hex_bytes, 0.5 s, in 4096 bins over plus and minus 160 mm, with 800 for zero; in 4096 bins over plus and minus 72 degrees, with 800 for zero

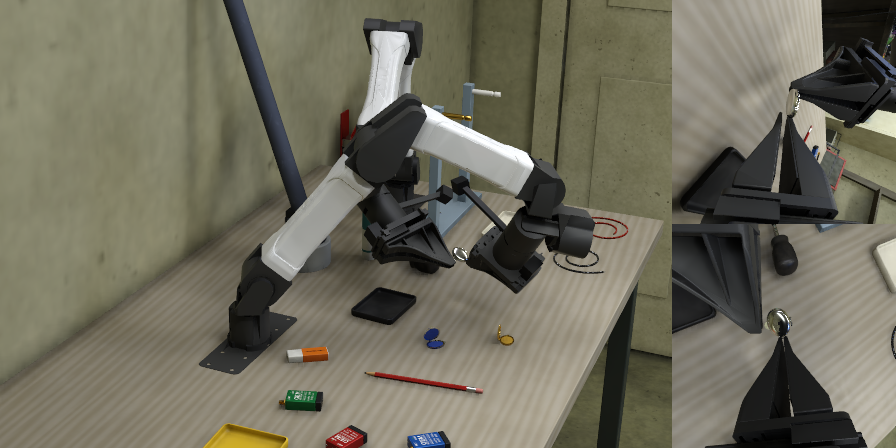R 226 764 1673, -19 78 60, 67 -34 66, 3. L 188 765 1679, 56 57 -60, 20 -80 -57, 6. Camera 1686, 0 39 92, 100 0 0

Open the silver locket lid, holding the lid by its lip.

8018057FC800800800FFF8528147EA7F183980BEAD
